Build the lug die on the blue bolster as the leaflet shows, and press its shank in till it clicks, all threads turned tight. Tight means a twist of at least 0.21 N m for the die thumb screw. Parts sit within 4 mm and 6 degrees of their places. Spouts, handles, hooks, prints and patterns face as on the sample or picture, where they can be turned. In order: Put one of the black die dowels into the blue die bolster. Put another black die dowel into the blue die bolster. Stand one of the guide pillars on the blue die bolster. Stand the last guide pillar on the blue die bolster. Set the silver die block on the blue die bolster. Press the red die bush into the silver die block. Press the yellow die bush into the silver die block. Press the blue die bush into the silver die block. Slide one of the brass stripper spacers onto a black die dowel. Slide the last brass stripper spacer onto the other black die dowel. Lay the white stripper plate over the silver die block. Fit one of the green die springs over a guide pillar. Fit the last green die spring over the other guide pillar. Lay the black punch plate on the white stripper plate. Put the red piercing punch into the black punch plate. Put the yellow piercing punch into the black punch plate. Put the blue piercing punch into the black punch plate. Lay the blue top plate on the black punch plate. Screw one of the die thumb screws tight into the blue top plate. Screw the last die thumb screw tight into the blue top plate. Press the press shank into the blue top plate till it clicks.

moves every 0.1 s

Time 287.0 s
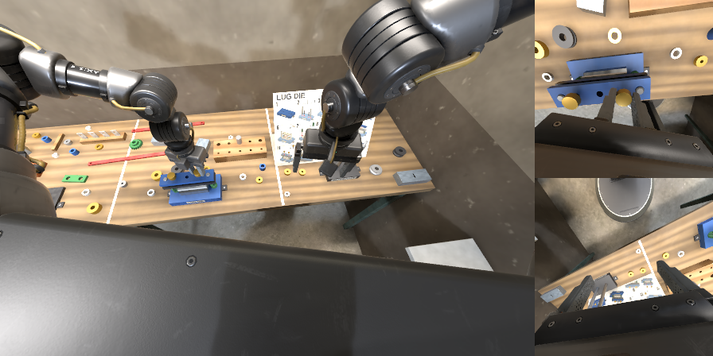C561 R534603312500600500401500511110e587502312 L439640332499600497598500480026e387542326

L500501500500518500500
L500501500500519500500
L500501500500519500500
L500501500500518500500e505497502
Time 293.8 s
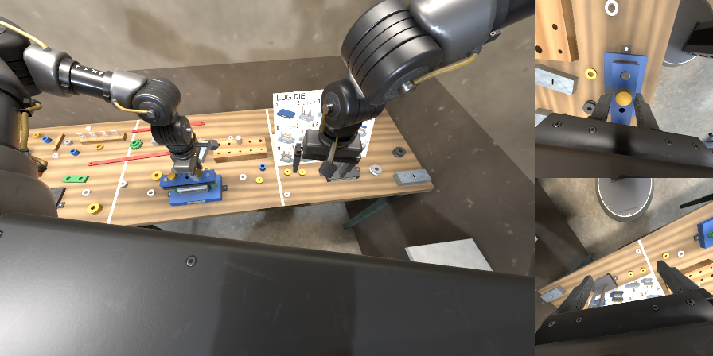C561 R534604312500600500401500511110e587502312 L439641331497600500503500400037e389540328

L500499500500481500500
L500500500500481500500
L500500500500481500500e500498500
L500500500500481500500
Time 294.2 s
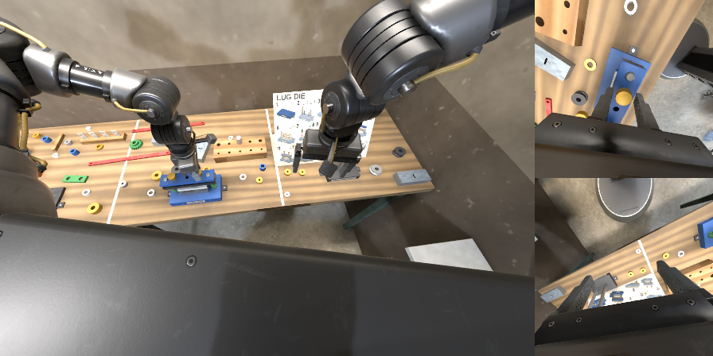C561 R534603312500600500401500511110e587502312 L439641331497600499530500405037e389540328

L500499500500482500500
L500500499500482500500
L500500499500481500500
L500500500500481500500
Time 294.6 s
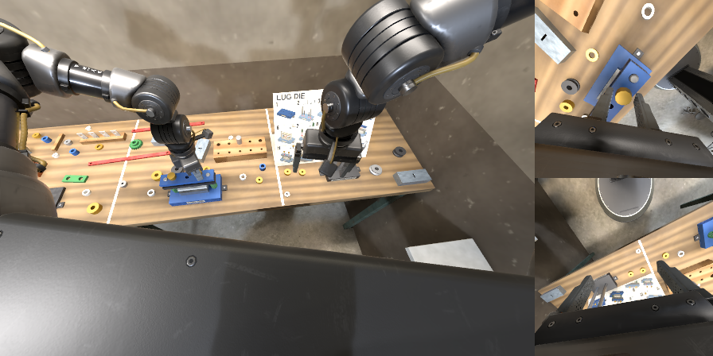C561 R534603312500600500401500511110e587502312 L439641331497600498555500416037e389541327

L500500500501482500500
L500500500500482500500
L501500500500481500500
L501500500500481500500
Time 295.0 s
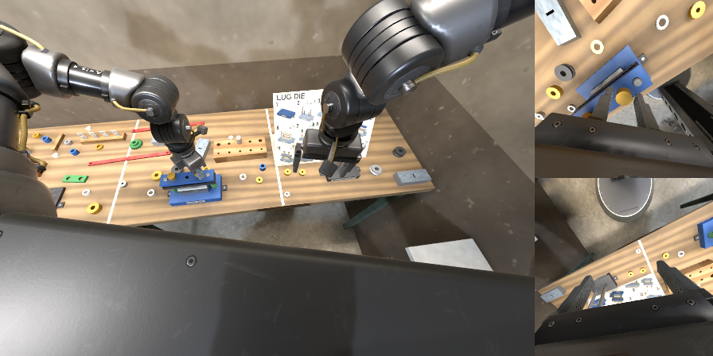C561 R534603312500600500401500511110e587502312 L439641331498600498575500434037e388541327

L500500499500481500500e501497500
L500500499500481500500
L500499500500481500500
L500499500500482500500
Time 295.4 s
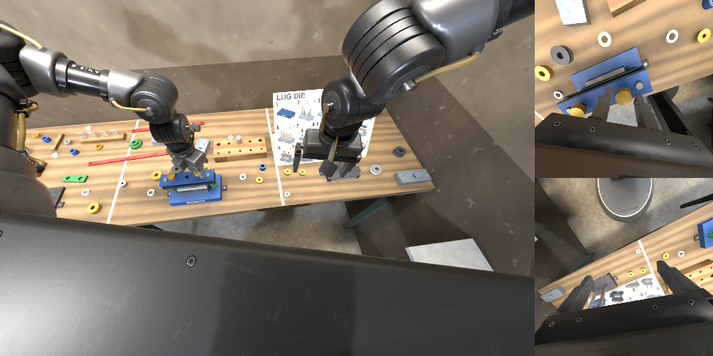C561 R534603312500600500401500511110e587501312 L439640331499600497590500456037e388541327

L500500500500482500500
L500500500500481500500
L500500500500481500500
L501500500500481500500
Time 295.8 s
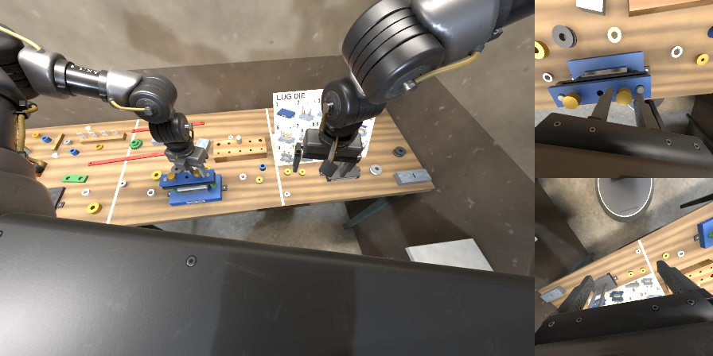C561 R534603312500600500401500511110e587501312 L439640331499600497598500482037e387542326

L501500499500481500500
L500500499500482500500
L500500500500481500500
L500500500500481500500
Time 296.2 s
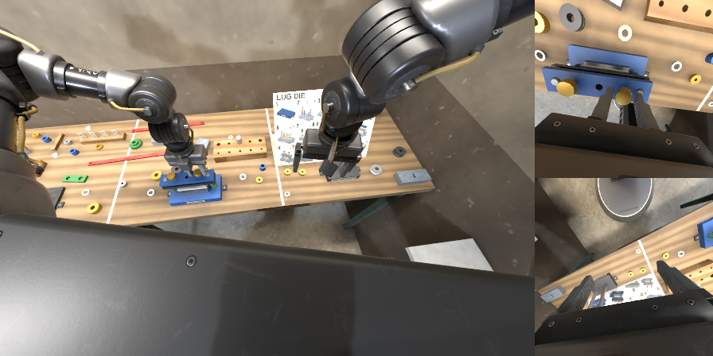C561 R534603312500600500401500511110e587501312 L439640331500600497600500509037e386542326

L500500500500481500500
L500500500500482500500e501497500
L500499500500482500500
L501499500500481500500
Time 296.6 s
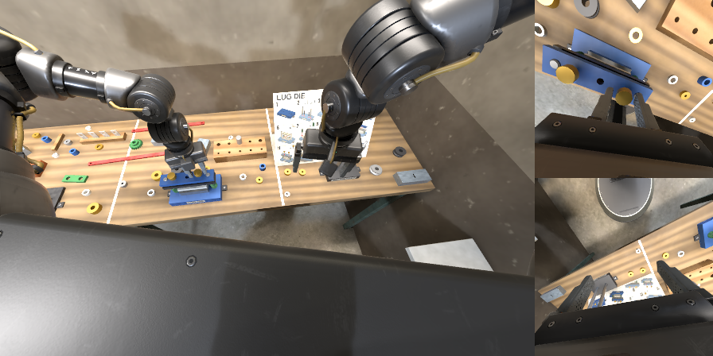C561 R534603312500600500401500511110e587502312 L439640331501600497594500535037e386542326

L501500499500481500500
L500500500500481500500
L500500500500481500500
L500500500500481500500
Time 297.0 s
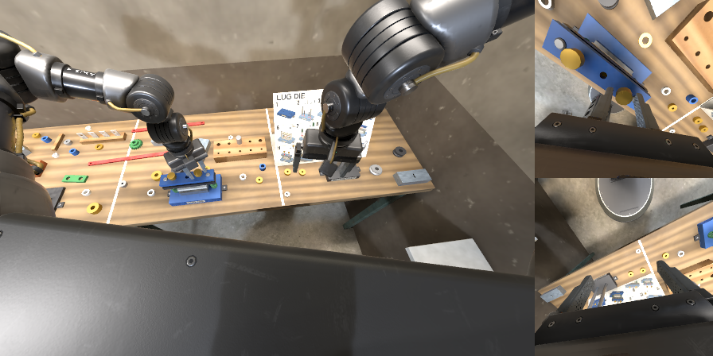C561 R534603312500600500401500511110e587502312 L439641331502600497582500557037e385543325

L500500500500482500500
L500500500500482500500
L500500500500481500500
L500500500500481500500
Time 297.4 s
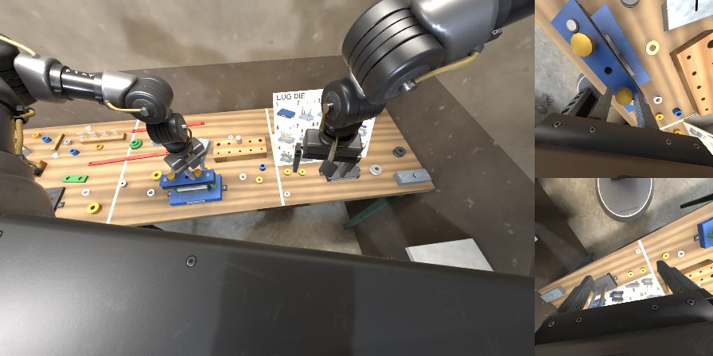C561 R534603312500600500401500511110e587502312 L439641331502600498561500579037e384544325

L500500500500481500500
L500500500500482500500
L500500500500483500500
L500500500500489500500
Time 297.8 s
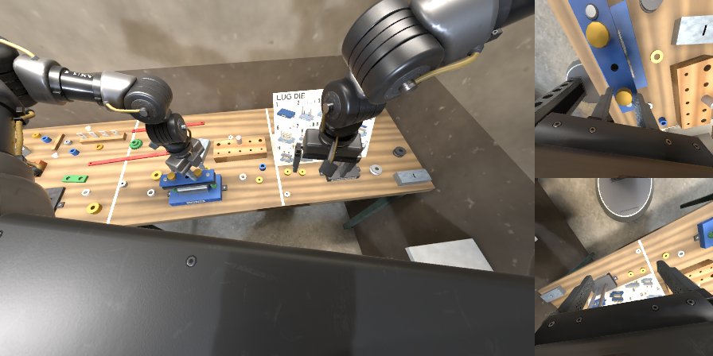C561 R534603312500600500401500511110e587502312 L439641331503600499542500591037e383545324

hold
L501499500500499500500
Le502496501
hold
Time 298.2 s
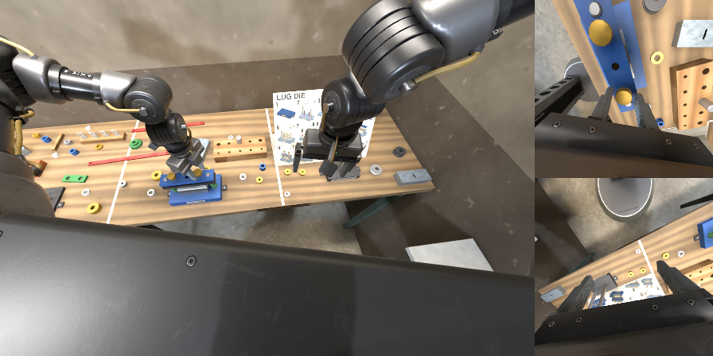C561 R534603312500600500401500511110e587501312 L439640331503600499538500592037e384544324

hold
L500500499
hold
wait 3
L500500499500493500500
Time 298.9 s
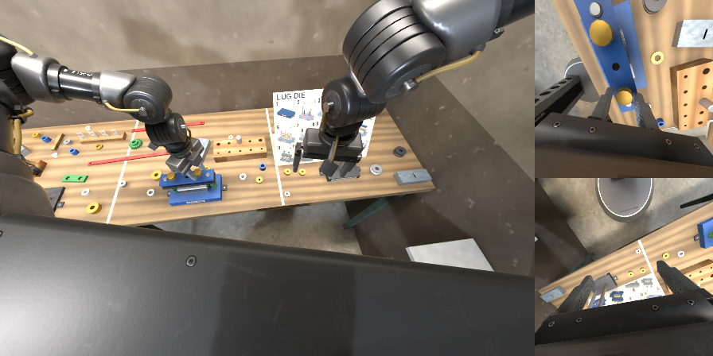C561 R534603312500600500401500511110e587501312 L439640331503600499538500592037e384543324

L500500500500485500500
L500500500500481500500
L500500500500481500500
L500500499500481500500
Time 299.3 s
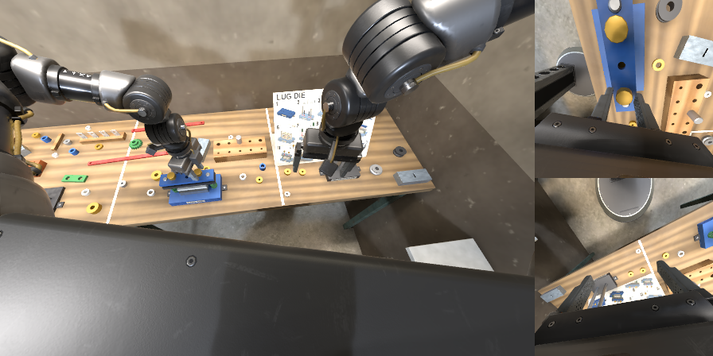C561 R534603312500600500401500511110e587501312 L439640331503600499519500598037e383544324

L500500500500481500500
L500500500500481500500
L500500500500482500500
L500500500500482500500e503499501
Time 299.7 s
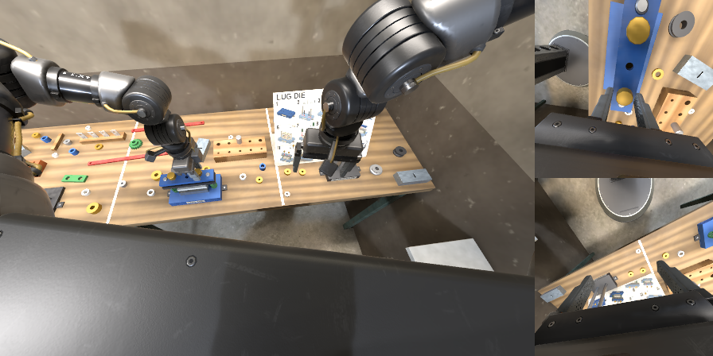C561 R534603312500600500401500511110e587501312 L439640331503600500489500599037e383545324

L500500500500481500500
L500500501500481500500
L500500500500481500500
L500499500500481500500
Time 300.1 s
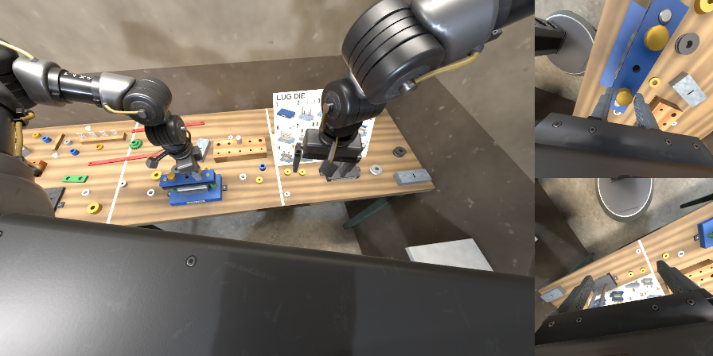C561 R534603312500600500401500511110e587502312 L439641331503600501462500593037e383545324

L500499500500481500500
L500500500500481500500
L500500500500482500500
Re501500500 L501500500500482500500e502498502
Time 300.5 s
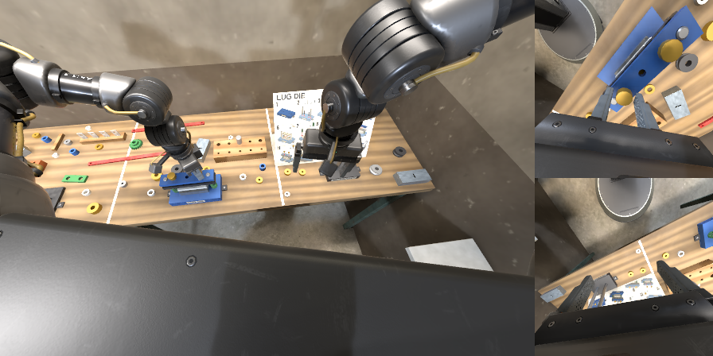C561 R534603312500600500401500511110e587502312 L439641331503600502439500579037e383546324

L500500500500481500500
L500500500500481500500
L500500500500481500500
L500500499500481500500
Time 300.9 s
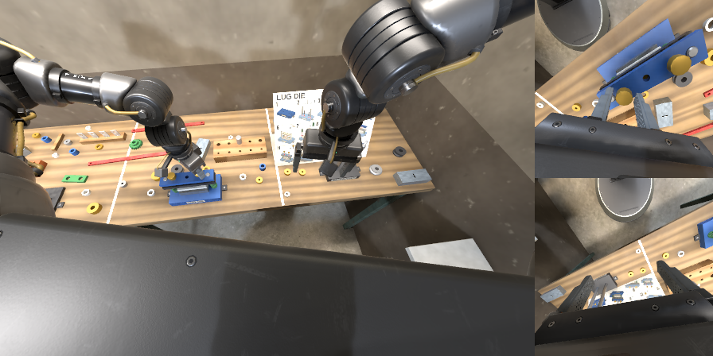C561 R534603312500600500401500511110e587502312 L439641331502600503420500559037e383546324

L500500499500481500500
L500500500500482500500
L500500500500482500500
L500500500500481500500
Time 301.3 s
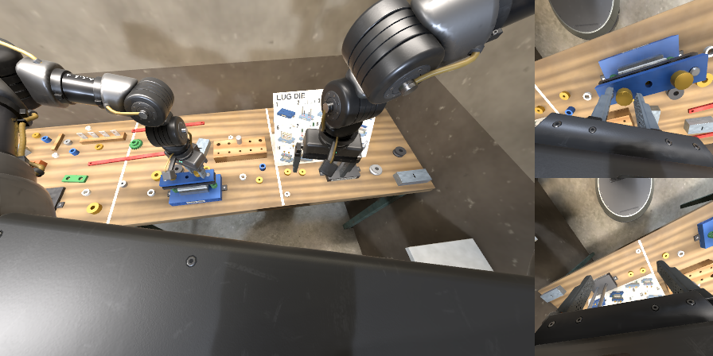C561 R534603312500600500401500511110e587502312 L439641331501600503407500536037e383546324

L500500500500482500500e502498501
L500499500500489500500
hold
L500499500
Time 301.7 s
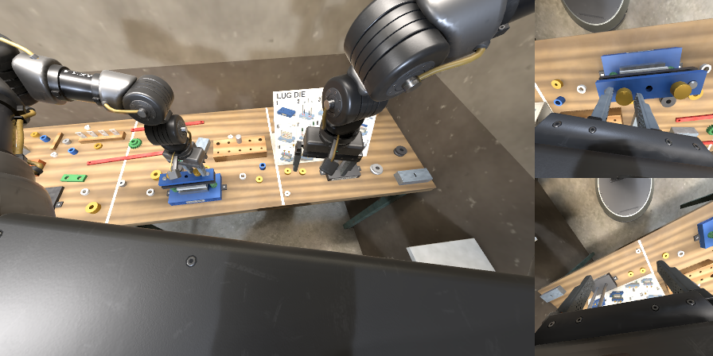C561 R534602312500600500401500511110e587501311 L439639331501600503402500520037e384544325

hold
hold
L500500500500500500463
hold
hold
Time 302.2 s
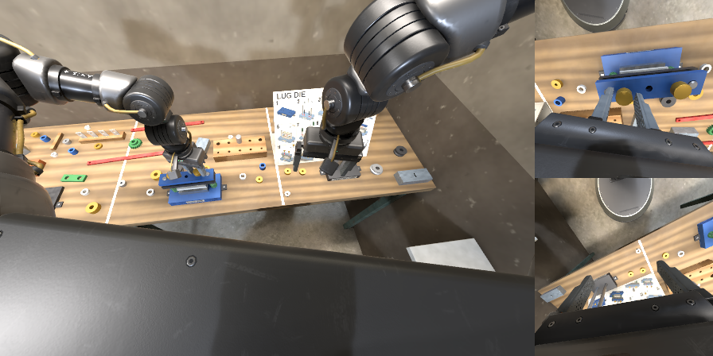C561 R534602312500600500401500511110e587501312 L439639331501600503402500520029e384544325

hold
hold
hold
L501500500500504500500
L501500499500511500500
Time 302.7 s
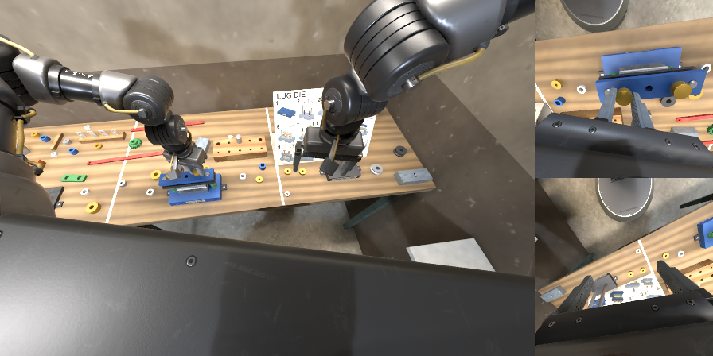C561 R534602312500600500401500511110e587501312 L439639331501600503402500520026e384544325

L501500499500516500500
L501500499500518500500
L501500500499518500500
L501500499499518500500
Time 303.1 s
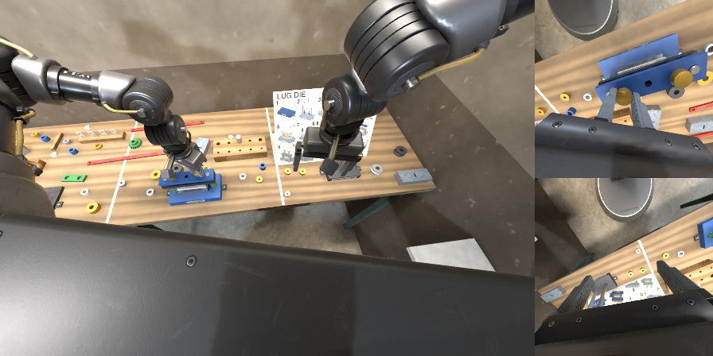C561 R534602312500600500401500511110e587501312 L439639331501600503410500544026e384545324

L501500499500518500500
L501500499500518500500
L501500499500518500500
L501500499500518500500e500498500
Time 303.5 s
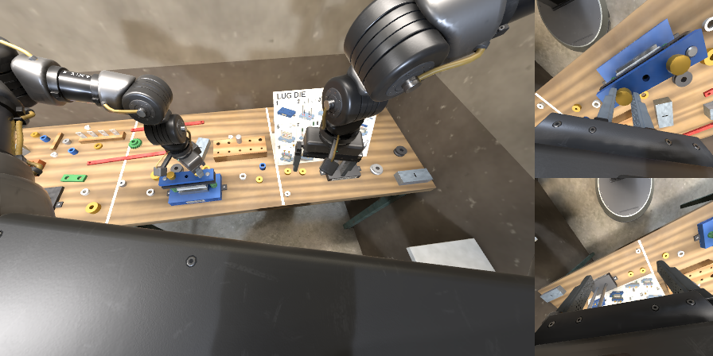C561 R534602312500600500401500511110e587501311 L439639331502600502424500565026e383545324

L501500499500518500500
L501500499500518500500
L501500499500518500500
L501500499500518500500
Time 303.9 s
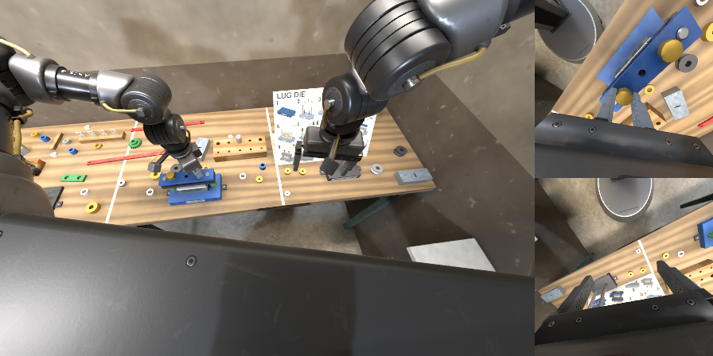C561 R534602312500600500401500511110e587500311 L439639331502600502443500582026e383544324

L501500499500518500500
L501500499500518500500
L501500499499518500500e502497501
L501500499499518500500
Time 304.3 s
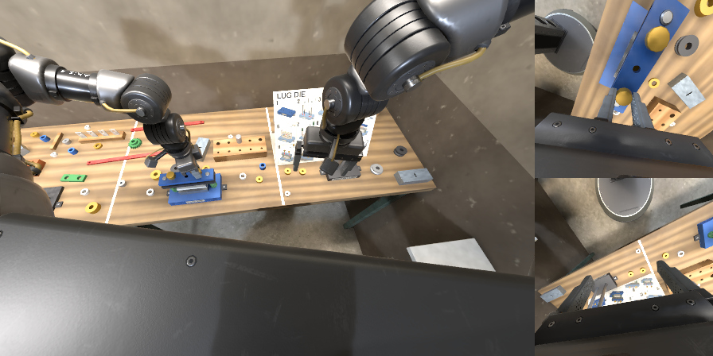C561 R534602312500600500401500511110e587500311 L439639331503600501466500594026e383544324

L501500499500518500500
L501500499500518500500
L501500499500518500500
L501500499500518500500
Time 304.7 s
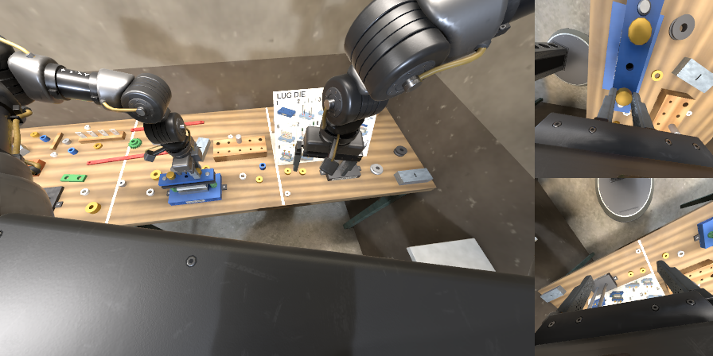C561 R534602312500600500401500511110e587500311 L439639331503600500491500600026e383543324

L501500499500518500500
L501500499499518500500
L501500499499518500500
L501500499500518500500
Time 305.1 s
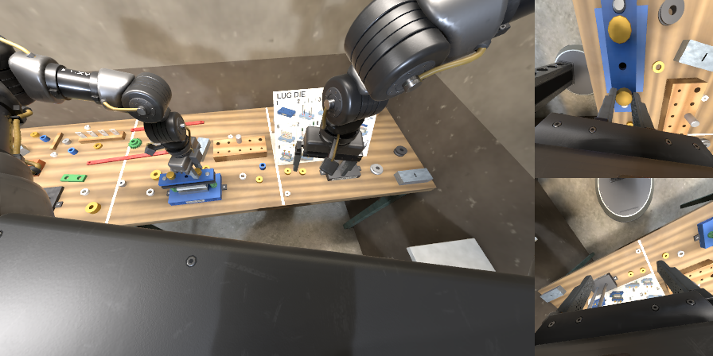C562 R534602312500600500401500511110e587500311 L439639331503600499517500599026e383544324

L501500499500518500500e501498501
L501500499500518500500
L501500499500518500500
L501500499500518500500
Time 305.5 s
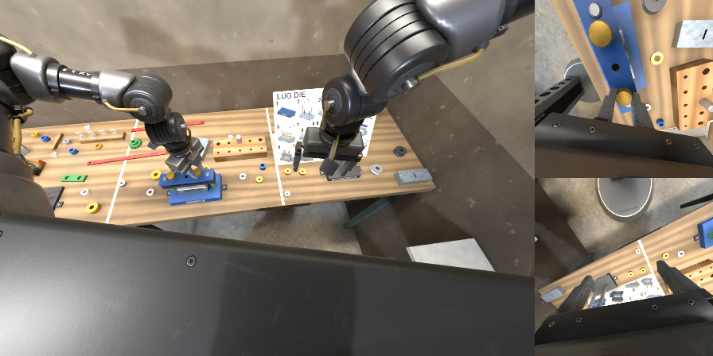C561 R534602312500600500401500511110e587501312 L439640331502600499542500591026e384543324

L500500499500518500500
L500500499499518500500
L500500499499518500500e501496501
L500500499500518500500
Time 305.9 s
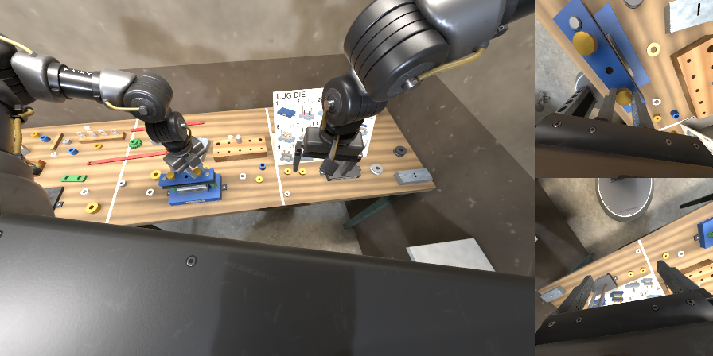C561 R534602312500600500401500511110e587501312 L439639331502600498563500577026e384543324

L500500499500518500500
L500500499500518500500
L500500499500518500500
L500500499500518500500
